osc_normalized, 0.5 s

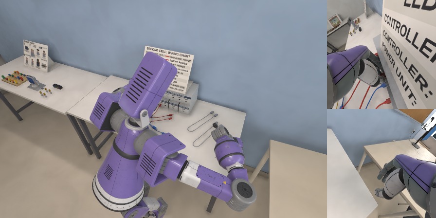R 467 -307 192, 7 6 -100, 78 -62 2, 25, tips 15 27 124, 24 67 125, 7 66 125, -10 41 66. L 510 567 126, 10 5 -99, 35 -94 -1, 8, tips 13 -36 124, 24 -59 126, 6 -59 125, -10 -43 56. Base. Camera -219 -502 1113, 48 54 -69, 72 -69 -3

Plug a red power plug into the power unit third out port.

[0.000, 0.000, 0.000, 0.000, 0.000, 0.000, 0.46, 0.000, 0.000, 0.000, 0.000, 0.000, 0.000, 0.000, 0.000, 0.000, 0.000, 0.000, 0.000, 0.000, 0.000, 0.000, 0.000, 0.000, 0.000, 0.53, -0.001, 0.121, 0.019, 0.007, -0.085, 0.013, 0.000, -0.078, 0.014, 0.000, 0.007, 0.020, 0.000, 0.000, 0.000]
